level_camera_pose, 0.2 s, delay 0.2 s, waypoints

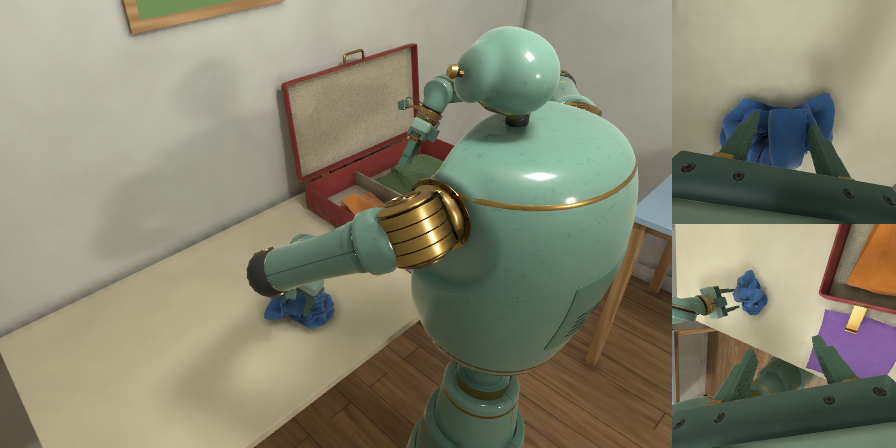R 169 682 1271, -44 86 -24, 32 41 85, 68. L -147 966 1005, -22 97 11, -83 -25 50, 60. Base. Camera 1037, -2 57 82, 100 4 0
R542670568456586476532541585068 L463741501478597511417475550060 B500500500

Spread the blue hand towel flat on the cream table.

R542671568456586475533541585068 L462745502478597512417475550060
